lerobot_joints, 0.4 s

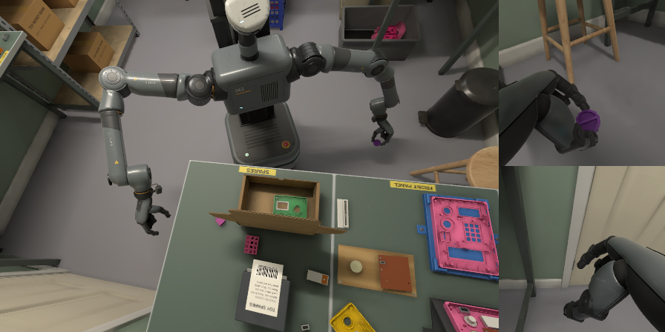R joints 69 122 -88 106 -94 27 -115, 516 -500 619, 34 25 -91, 69 -72 6, 39, tips 17 8 124, 27 84 125, 6 44 75, -13 40 67. L joints 7 77 -90 50 -106 -35 -92, 259 639 216, 34 -33 -88, -61 -79 5, 22, tips 17 -16 123, 25 -64 125, 6 -45 65, -13 -42 59. Torso joints 249. Base. Camera 743 -70 1523, -38 -4 -92, 22 97 -13
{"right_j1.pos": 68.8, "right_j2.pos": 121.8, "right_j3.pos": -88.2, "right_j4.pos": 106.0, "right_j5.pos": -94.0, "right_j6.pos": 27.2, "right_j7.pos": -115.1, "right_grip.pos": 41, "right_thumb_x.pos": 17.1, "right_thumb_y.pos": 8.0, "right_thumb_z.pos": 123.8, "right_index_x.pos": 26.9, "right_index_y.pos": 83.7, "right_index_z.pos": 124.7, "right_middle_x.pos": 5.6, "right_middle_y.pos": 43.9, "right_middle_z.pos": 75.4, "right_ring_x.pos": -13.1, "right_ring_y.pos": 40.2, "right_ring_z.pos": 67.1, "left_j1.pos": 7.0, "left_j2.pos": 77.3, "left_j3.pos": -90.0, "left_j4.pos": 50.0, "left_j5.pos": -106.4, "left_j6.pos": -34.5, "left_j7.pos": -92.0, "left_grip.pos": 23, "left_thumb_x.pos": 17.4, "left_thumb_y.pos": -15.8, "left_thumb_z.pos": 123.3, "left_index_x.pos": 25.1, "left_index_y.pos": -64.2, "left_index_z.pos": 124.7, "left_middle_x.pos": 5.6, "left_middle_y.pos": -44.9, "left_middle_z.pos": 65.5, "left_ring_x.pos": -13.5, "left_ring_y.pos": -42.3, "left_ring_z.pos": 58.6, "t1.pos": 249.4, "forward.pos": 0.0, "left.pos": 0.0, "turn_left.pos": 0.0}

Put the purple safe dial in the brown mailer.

{"right_j1.pos": 67.9, "right_j2.pos": 121.3, "right_j3.pos": -88.0, "right_j4.pos": 105.9, "right_j5.pos": -95.0, "right_j6.pos": 26.5, "right_j7.pos": -114.0, "right_grip.pos": 41, "right_thumb_x.pos": 17.1, "right_thumb_y.pos": 7.2, "right_thumb_z.pos": 123.7, "right_index_x.pos": 26.7, "right_index_y.pos": 83.9, "right_index_z.pos": 124.8, "right_middle_x.pos": 5.6, "right_middle_y.pos": 43.2, "right_middle_z.pos": 74.8, "right_ring_x.pos": -13.1, "right_ring_y.pos": 40.2, "right_ring_z.pos": 67.2, "left_j1.pos": 6.9, "left_j2.pos": 76.0, "left_j3.pos": -89.8, "left_j4.pos": 48.4, "left_j5.pos": -107.1, "left_j6.pos": -34.6, "left_j7.pos": -91.3, "left_grip.pos": 7, "left_thumb_x.pos": 18.7, "left_thumb_y.pos": -23.2, "left_thumb_z.pos": 122.4, "left_index_x.pos": 24.0, "left_index_y.pos": -57.3, "left_index_z.pos": 122.7, "left_middle_x.pos": 5.6, "left_middle_y.pos": -44.8, "left_middle_z.pos": 65.5, "left_ring_x.pos": -13.5, "left_ring_y.pos": -42.3, "left_ring_z.pos": 58.7, "t1.pos": 294.5, "forward.pos": 0.0, "left.pos": 0.0, "turn_left.pos": 0.0}
